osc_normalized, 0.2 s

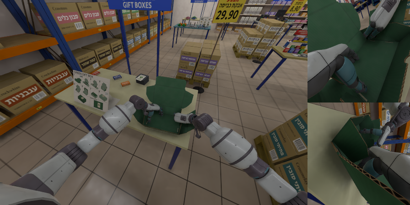R 696 -127 823, 70 -8 -71, 12 99 0, 0, tips 21 46 153, 30 63 155, 5 63 153. L 679 69 803, -8 -11 -99, -71 71 -2, 100, tips 20 4 153, 30 -118 155, 6 -115 153. Base. Head 8 45. Camera 161 11 1499, 70 10 -70, 14 -99 0

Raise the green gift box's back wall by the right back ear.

[0.000, 0.000, 0.000, 0.000, 0.000, 0.000, 0.99, 0.000, 0.000, 0.000, 0.000, 0.000, 0.000, 0.000, 0.000, 0.000, 0.000, 0.000, 0.000, 0.000, 0.000, 0.000, -0.66, 0.000, 0.000, 0.000, 0.000, 0.000, 0.000, 0.000, 0.000, 0.000, 0.000, 0.000, 0.000, 0.000, 0.000]
